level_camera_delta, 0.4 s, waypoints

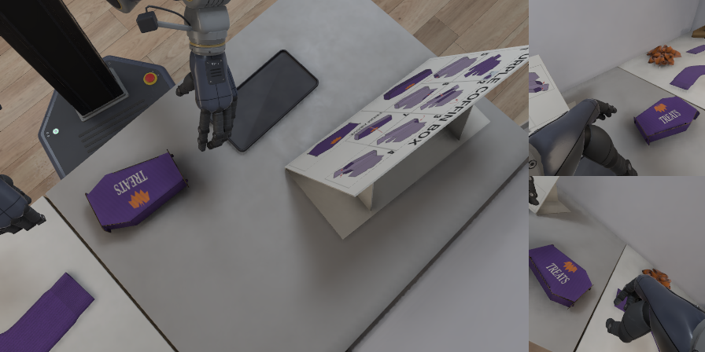R -407 770 146, 0 100 0, 68 0 -74, 15, tips 15 26 124, 15 68 126, 7 43 74, -10 40 66, -22 39 60. L -133 773 318, -39 90 -19, -44 0 90, 96, tips 15 13 123, 22 -106 124, 4 -106 125, -13 -107 122, -28 -102 103. Base. Camera 916, 0 97 26, 100 0 0

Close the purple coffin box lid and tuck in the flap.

R500500500500500500501t500500500i500500500m500500500r500500500l501501500 L500499501501501500500t500500501l500498499 B500500500
